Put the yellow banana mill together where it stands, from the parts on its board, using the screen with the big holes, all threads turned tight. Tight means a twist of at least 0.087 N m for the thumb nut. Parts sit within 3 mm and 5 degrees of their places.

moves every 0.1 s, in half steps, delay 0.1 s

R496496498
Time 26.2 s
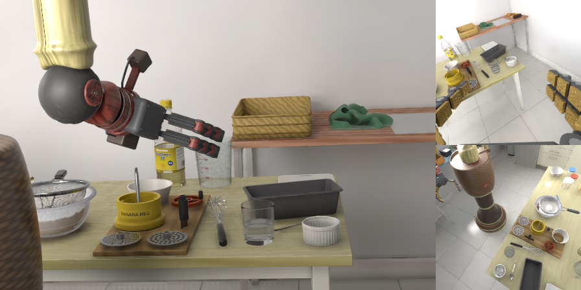C512 R481558541547538580582515445132e436428491

B503500500
B509501500
B518502500
R499500506 B527504500
B534505500
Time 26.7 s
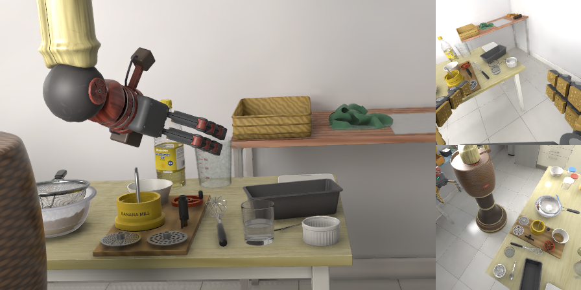C512 R483558546547538580582515445132e439428498

B539505501
B542505501
B542505500
B540505500
B536505501
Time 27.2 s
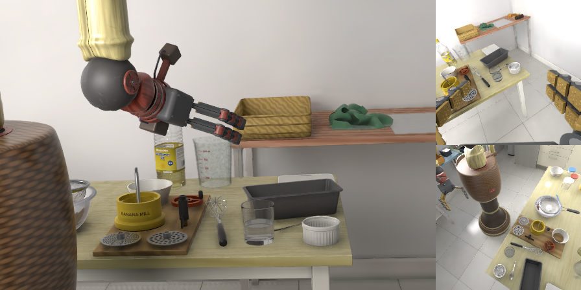C512 R491558566547539580582515445132e445428514

B530504501
B523503500
B514501500
hold
hold
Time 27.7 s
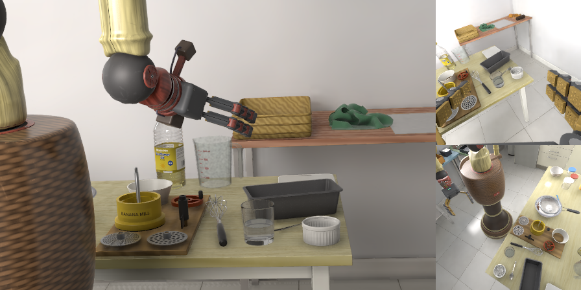C512 R496558578546539580582515445132e451428527

hold
hold
hold
hold
hold
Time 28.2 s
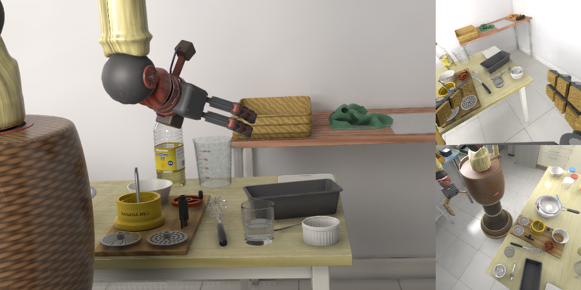C512 R496558578546539580582515445132e451428528

hold
hold
R491508515499498502460
R481522537497494505460
R472536560494482517460
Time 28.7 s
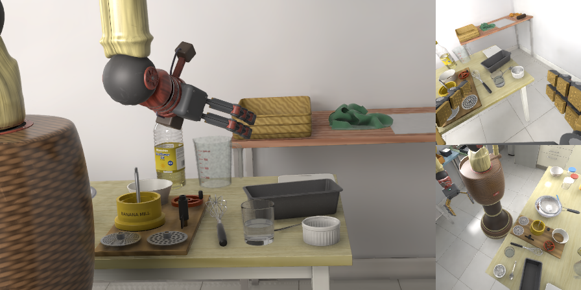C512 R494561581544540580583516447132e453429530

R466546573489468528500
R464552578482458534460
R462552577475456535460
R460552576469456534460
R459552578464456530460
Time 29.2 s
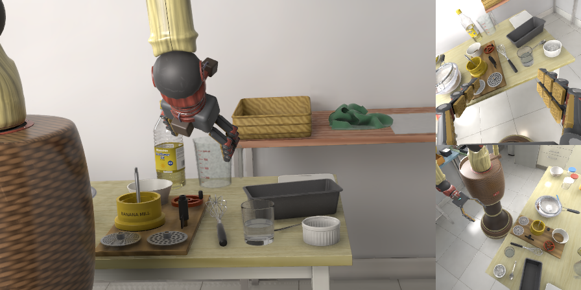C512 R485575602499562579589536473097e464430549

R459552578461458522460
R462552577458460514460
R462552577459462508460
R464552578460464501500
R465554576461466493500
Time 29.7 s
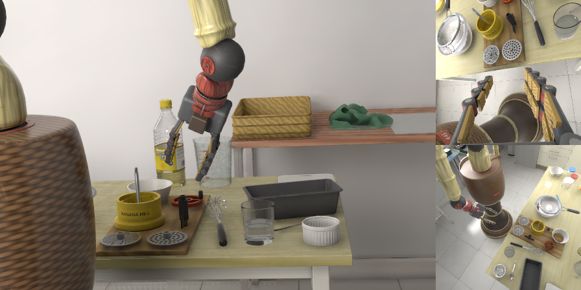C512 R476589622467582547590542491055e468433575

R465552576464466488500
R465552576467468480500
R466552579472468476500
R468550580479470470500
R468552578484470468500
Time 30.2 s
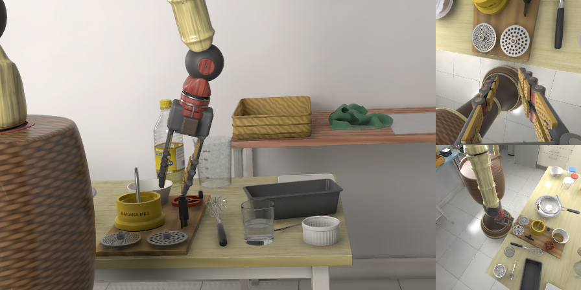C512 R467606647475597506596524511038e457442615

R469556576491472467500
R472562571497474468500
R478566552503480475500
R486568531505486485500
R495554511503494493500
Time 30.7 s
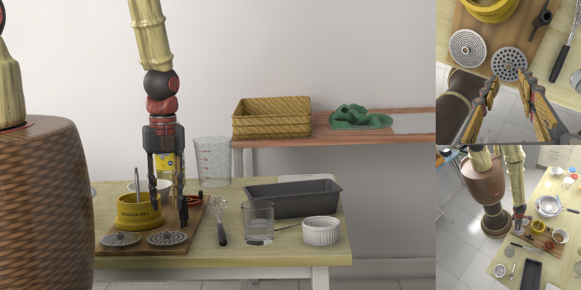C512 R460624664499600499595501531038e444455636

R501534498502498496500
R504514495503500499500
hold
hold
R500496496
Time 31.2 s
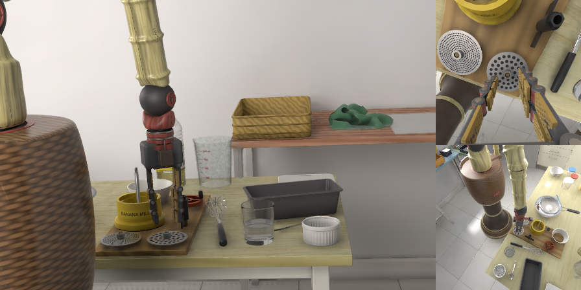C512 R460629664500600500595500532038e445459638

hold
hold
R502496496
R503494495
R500494496
hold
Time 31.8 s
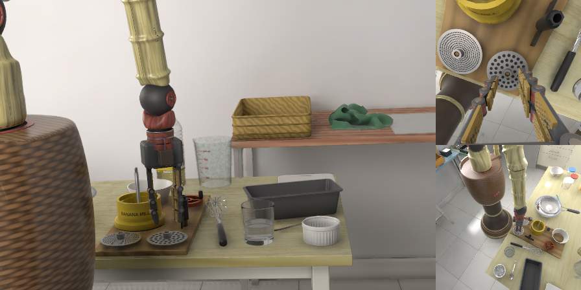C512 R460629664500600500595500532038e445459638

hold
hold
R501516498
R500532500
R499540497
R500534500500500500473
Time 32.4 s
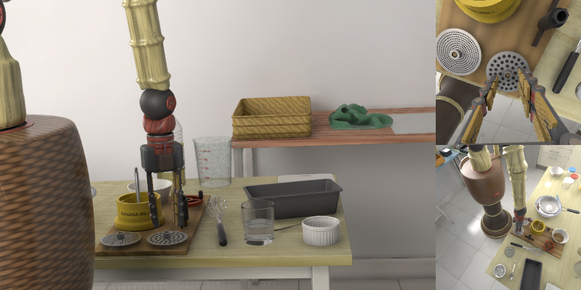C512 R460633664500600500595500532038e446462639

R498524495
R499510497
hold
hold
hold
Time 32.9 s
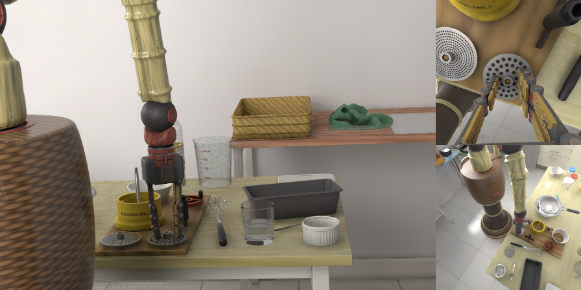C512 R460639664500600500595500532032e446468641

R501498498
hold
hold
R501474498501500498493
R500448500
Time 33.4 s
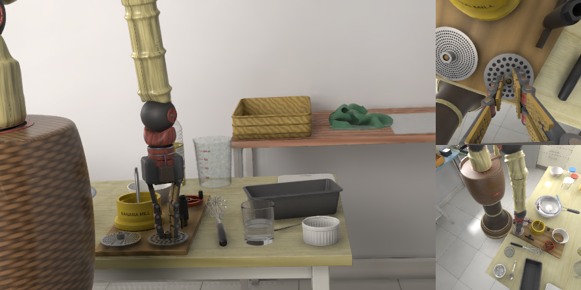C512 R460638664500600500595500532017e446468641

R497418505
R492400512
R481398531499500502500
R470408550
R464422569
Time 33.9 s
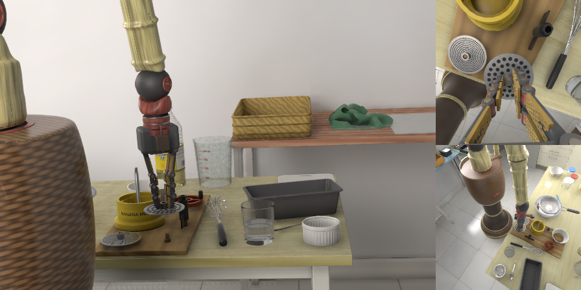C512 R458618667501600500595499532016e440450636

R459430578
R457436579
R457434579
R457438575
R461446570
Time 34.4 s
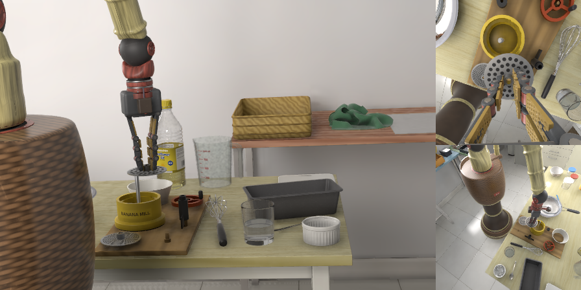C512 R447600688500600499595500532016e426441637

R470478556
R480510539
R490530517
R497530505
R501520498
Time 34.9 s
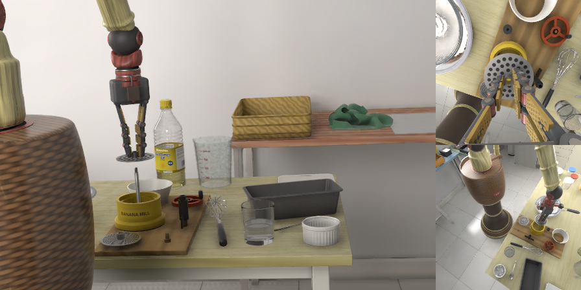C512 R439598702500600499595500532016e421445642

R500508496500500500500
R500500496
hold
hold
R503498495
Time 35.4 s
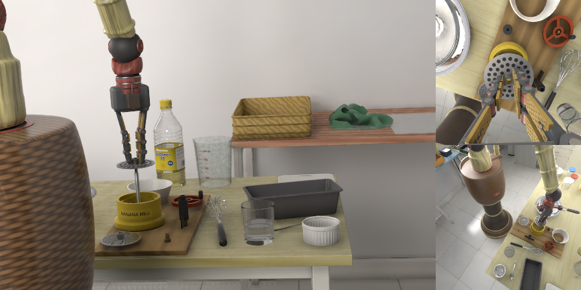C512 R439601702500600499595500532016e421446643

R502500492
R501506494501500503500
R502514496
R502534496
R501552498
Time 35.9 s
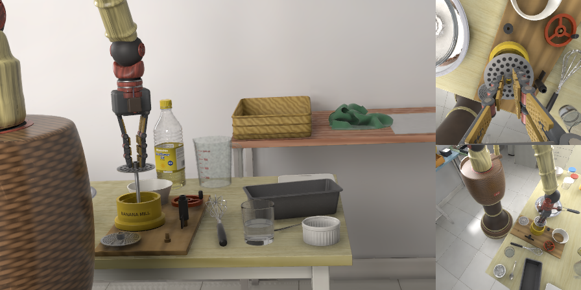C512 R440604701499600499595501532016e422448644

R499566497
R500570496
R502560496
R502544496
R500528496
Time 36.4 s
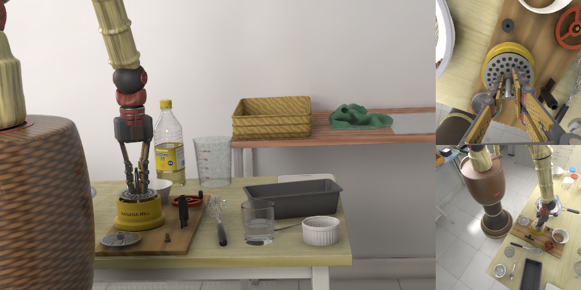C512 R439622702499600499595502532016e424461650

R500518496
R502508496
hold
hold
R502498496500500500517
hold
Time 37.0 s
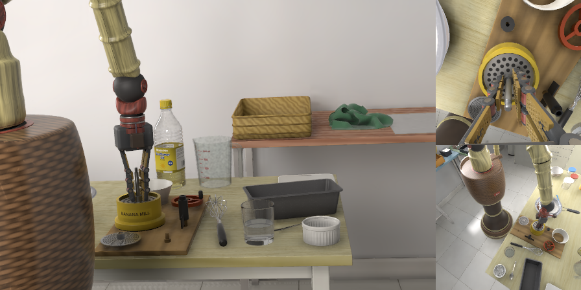C512 R439625702499600500595501532016e424465651

hold
hold
hold
hold
hold
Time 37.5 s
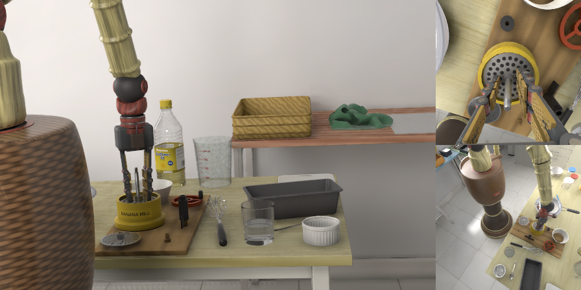C512 R440626701499600499595501532033e424465651

hold
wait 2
R499476497
R499450497
R501420498
R502404496500500500503
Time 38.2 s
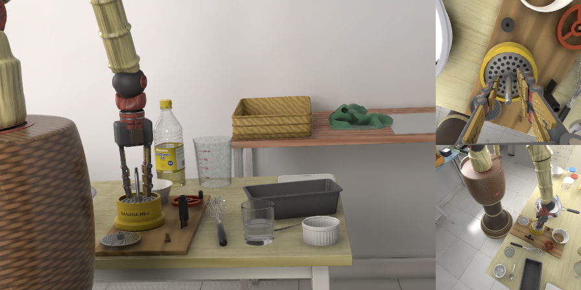C512 R439621702499600500595501532033e424461650

R504400502502500501500
R505412509503502503500
R514444526510506507500
R523478546516510512500
R529510557522514515500
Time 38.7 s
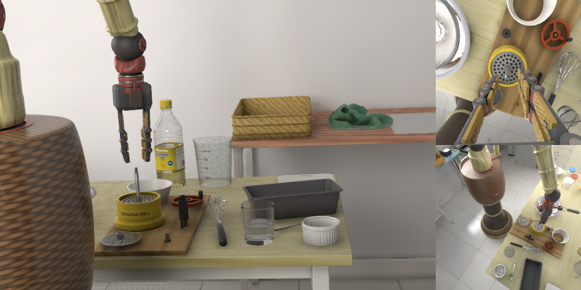C512 R441599704497600504595501530036e423445642

R533526566527516517500
R532532568528516520500
R535530567528516520500
R535530567530516521500
R535530567530514521500
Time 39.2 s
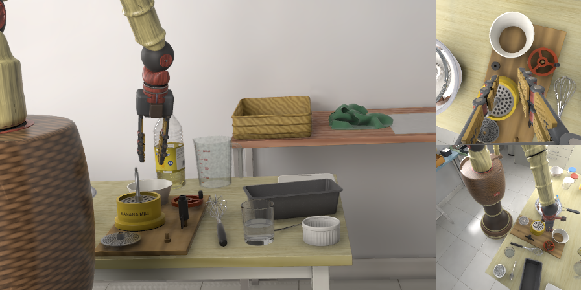C512 R450606724482594530598513517036e436460644

R536530570530514521500
R536530570529516522500
R534532569528516524500
R533532566527514523500
R525532556522510519500
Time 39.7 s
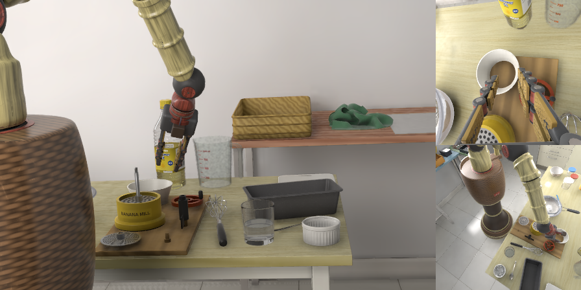C512 R459615744470578555595530510036e447484646

R518532541517508515500
R505530522512506508500
R495526506
R492512498
R495502496
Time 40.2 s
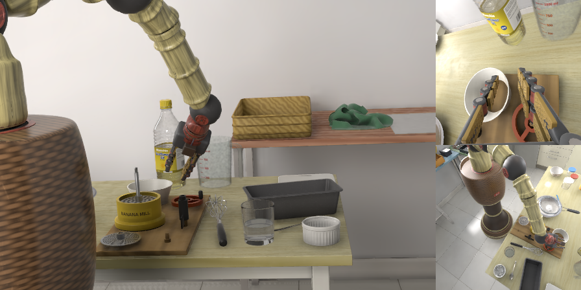C512 R462623752466569564592537509036e449497647

hold
hold
R494514495
R486532491
R480542491
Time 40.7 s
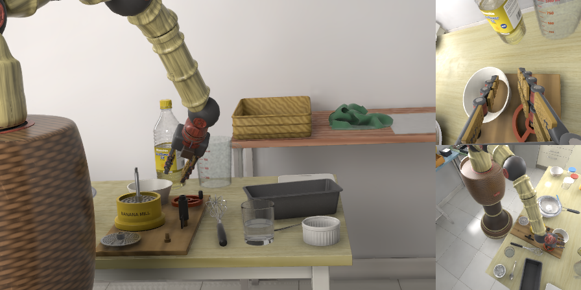C512 R461626752466569564592537509036e448500647

R483534494502500501463e498540514
R489522495e502530514
R495510496500500500500
hold
hold
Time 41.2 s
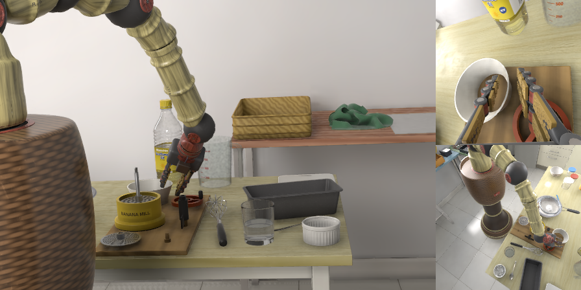C512 R458634751466569564592537509031e448504649

hold
hold
hold
hold
hold
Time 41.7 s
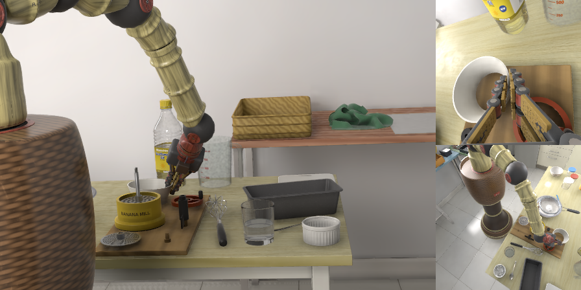C512 R458634751466569564592537509003e448504649

hold
hold
R498494495
hold
hold
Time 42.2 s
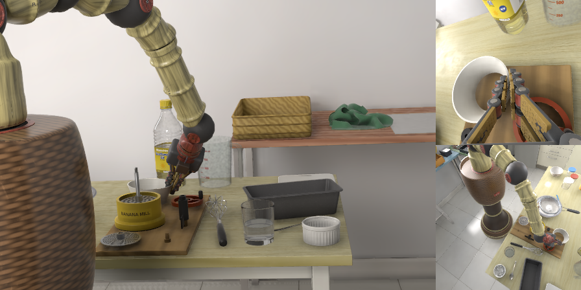C512 R457634751466569564592537509002e448503649

R499496497
hold
R499484497
R500466496
R502440492500502500500
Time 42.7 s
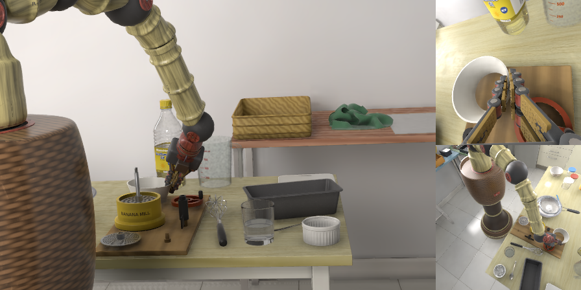C512 R457632751466569564592537509002e448503649

R500416485499504502500
R498406471499506502500
R496408452499508502500
R495420434498510504500
R497432421500512504500
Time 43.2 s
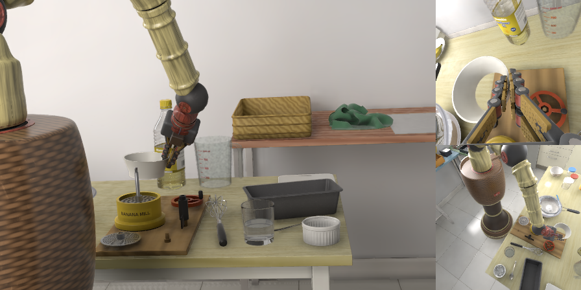C512 R457609742471569566593538502002e446475643

R496444412500510504500
R496450408498510504500
R496452408498510504500
R494454407500510504500
R494456407500510504500
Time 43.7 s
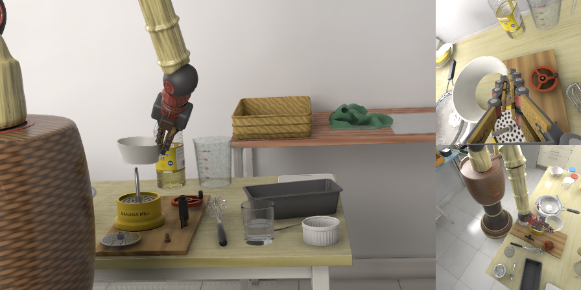C512 R456597720476568569591540493002e446458633

R494456409500510504500
R496472419498508504500
R494500436499506502500
R497536459
R498568479
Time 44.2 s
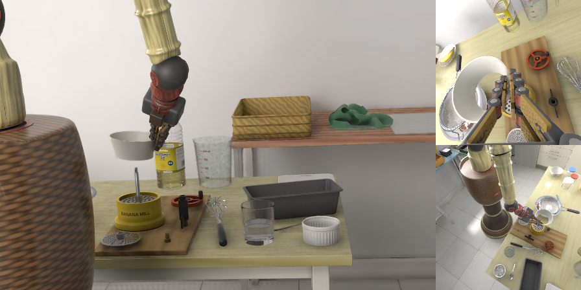C512 R455593699480568571590542485002e446449621

R499582493
R500580496
R500562496
R498540495
R498520495500502500500
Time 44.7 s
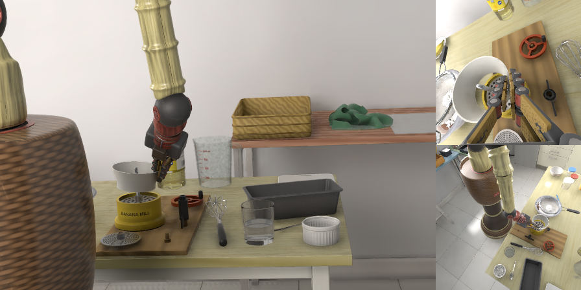C512 R455612699479568571589542486002e451463626

R499510497
R500504500
hold
hold
hold
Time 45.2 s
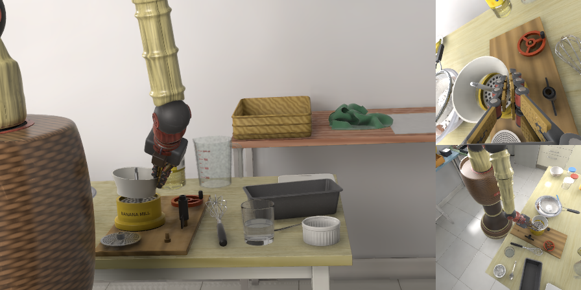C512 R455615698480568571589542485002e452467627

hold
R502498496502500501500
R502500496
R502504496
R501506498
R499508497
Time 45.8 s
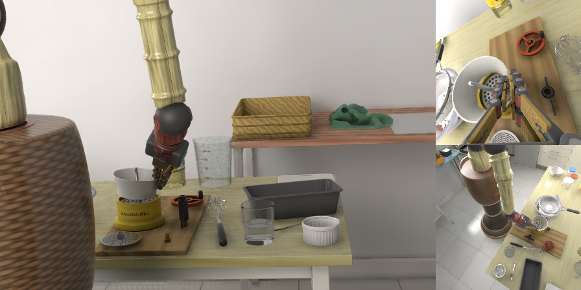C512 R455616698480567571589543485002e452468627

R499506497
R501506498
R503504497
R502500496500500496500
R499496497500500491500
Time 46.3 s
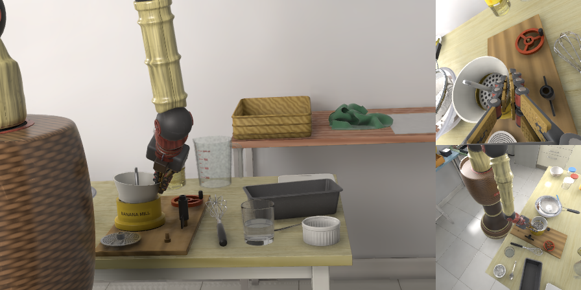C512 R456618698480567571589542485002e453470628

R494496499498500486500
R492498498497500483500
R492498498497500488500
hold
hold
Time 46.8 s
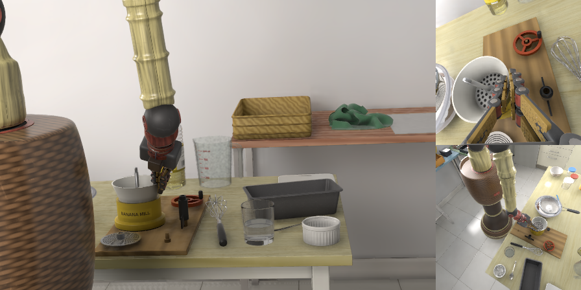C512 R454618698488571570594531484002e448468628

hold
hold
hold
R501498498
hold
hold
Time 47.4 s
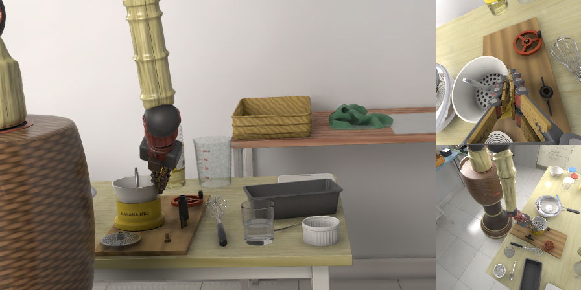C512 R455618698488570570594532484002e448468629

R499498497500500500526
hold
hold
hold
hold
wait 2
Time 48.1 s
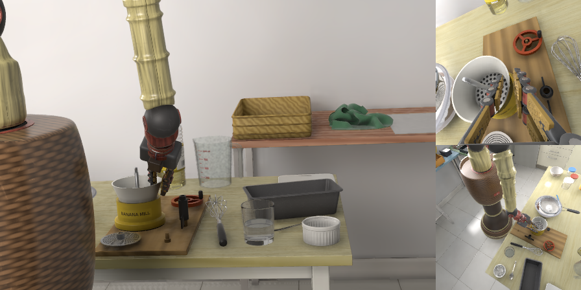C512 R455619698488570570594532484023e448468629

hold
hold
hold
R507480499
R515462496501498498512
R524448491501494494500
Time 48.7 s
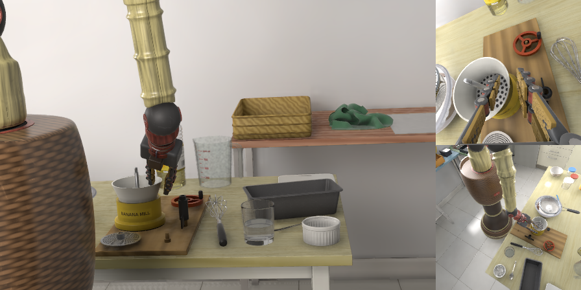C512 R456616698488570570594532485032e448467628

R528448482501490489500
R533468471503486484500
R536492461504480478500
R537510458503478475500
R536516461503478475500
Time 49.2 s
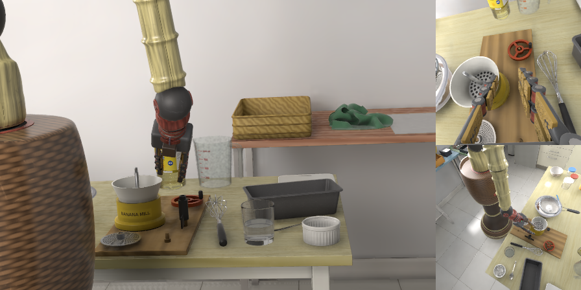C512 R465609690490571570599515500044e452460619

R526528472502480477500
R516534485500484480500
R506532496500490487500
R501524503501496494500
R497512501
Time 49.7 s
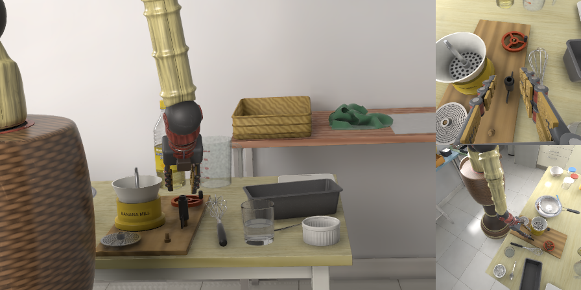C512 R470618687491572569599500513044e456467619

hold
hold
hold
hold
hold
R499496502
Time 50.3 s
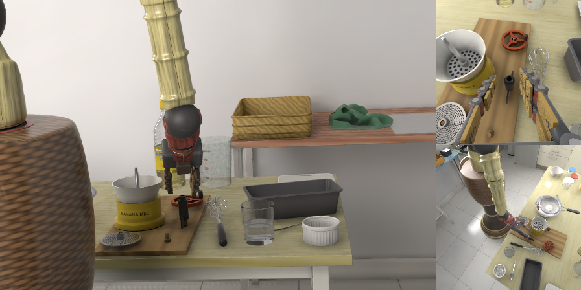C512 R469619687491572569599500512044e456468619

hold
hold
hold
R498516504
R499536511
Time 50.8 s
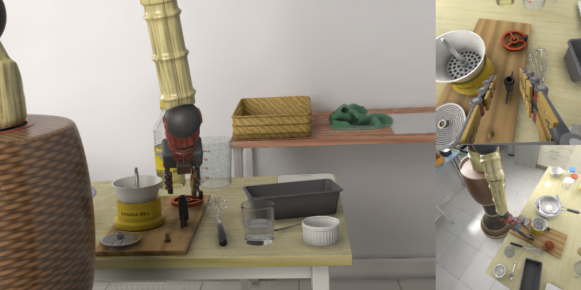C512 R469620688491572569599500512044e456469619

R499546513
R499540511500500500472
R497524505
R497508501
hold
